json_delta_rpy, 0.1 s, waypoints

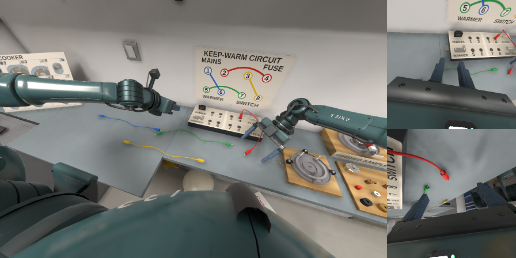R 476 -118 964, -38 48 -79, -72 -69 -7, 110. L 491 236 1080, 72 -19 -67, -26 -97 0, 30. Base. Head 18 47. Camera 105 25 1408, 65 21 -73, 31 -95 0

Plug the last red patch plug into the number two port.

{"right": {"position": {"x": 11.6, "y": 0.0, "z": 2.4}, "rotation": {"roll": -4.6, "pitch": -1.2, "yaw": 0.4}}, "left": {"position": {"x": 0.4, "y": -0.6, "z": 0.2}, "rotation": {"roll": 0.3, "pitch": 0.2, "yaw": -0.2}}, "base": {"forward": 0.2, "left": -0.5, "turn_left": 0.0}, "head": {"pan": -0.1, "tilt": -0.1}}
